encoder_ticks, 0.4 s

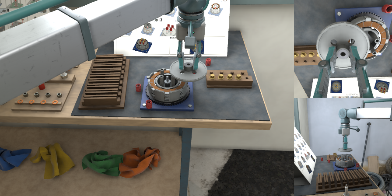R joints 43 92 181 183 0 -92 137, 649 -566 126, 0 0 -100, 0 100 0, 25. Torso joints 640. Base. Camera -12 -528 581, 74 10 -66, 9 -99 -5
2541,3093,181,183,2048,1006,3605,25,640,0,0,2048

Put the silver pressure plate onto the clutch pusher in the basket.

2499,3088,167,168,2050,1006,3637,0,640,0,0,2048
